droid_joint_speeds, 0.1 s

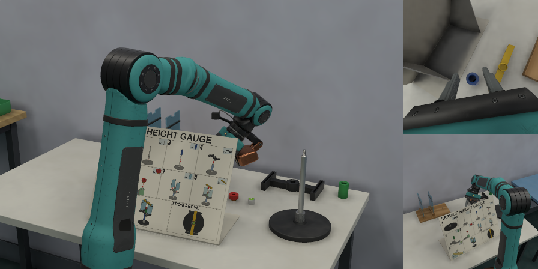R joints 17 7 109 22 97 32, 581 -71 127, -39 51 -76, 79 61 0, 53. Camera -1015 -723 840, 87 37 -34, 39 -92 0

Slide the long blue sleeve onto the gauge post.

[-0.01, 0.03, 0.05, 0.00, -0.07, -0.02, 0.51]
